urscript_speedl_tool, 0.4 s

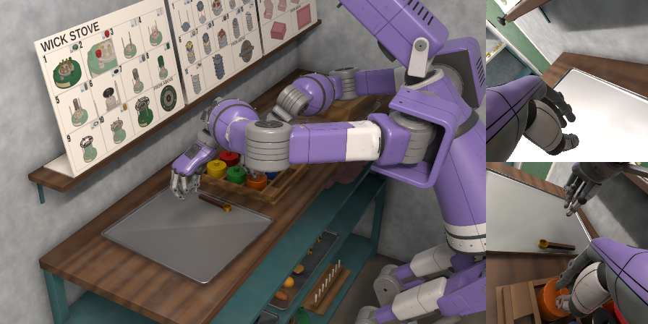R 40 864 1415, -1 100 -1, -96 -1 -29, 6, tips 15 31 124, 25 52 126, 6 54 125, -10 43 56. L -137 845 1290, 0 100 1, 81 0 58, 18, tips 15 -31 125, 24 -63 125, 6 -63 125, -10 -40 66. Base. Camera 924, 0 51 86, 100 -1 0

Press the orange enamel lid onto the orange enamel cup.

speedl(in_tool([0.000, 0.000, -0.006, 0.00, 0.00, 0.00]), a=5) # right
rq_move(233) # right
set_thumb([-0.005, -0.049, 0.014]) # right
set_index([0.007, 0.027, 0.007]) # right
set_middle([0.001, 0.023, 0.009]) # right
set_ring([0.000, 0.000, 0.000]) # right
speedl(in_tool([0.000, 0.000, 0.000, 0.00, 0.00, 0.00]), a=5) # left
rq_move(209) # left
set_thumb([0.000, 0.000, 0.000]) # left
set_index([0.000, 0.000, 0.000]) # left
set_middle([0.000, 0.000, 0.000]) # left
set_ring([0.000, 0.000, 0.000]) # left
set_base([0.000, 0.000, 0.000])
